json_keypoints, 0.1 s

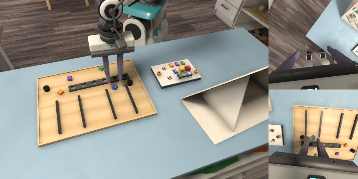R 96 -632 66, 0 0 -100, -78 -63 0, 30. L 441 -1 234, 0 0 -100, 0 -100 0, 128. Base. Camera 342 -1037 552, -25 60 -76, 91 41 3
{"right": {"points": [95.0, -631.3, 185.6, 114.8, -616.1, 65.7, 76.3, -647.4, 65.6]}, "left": {"points": [440.8, -0.7, 353.9, 440.8, -74.7, 233.9, 440.7, 73.3, 233.9]}, "base": [0.0, 0.0, 0.000]}

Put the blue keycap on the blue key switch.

{"right": {"points": [94.6, -630.1, 195.3, 116.3, -617.9, 75.3, 73.8, -643.4, 75.3]}, "left": {"points": [440.8, -0.3, 353.8, 440.9, -74.3, 233.9, 440.7, 73.7, 233.8]}, "base": [0.1, -0.1, 0.000]}
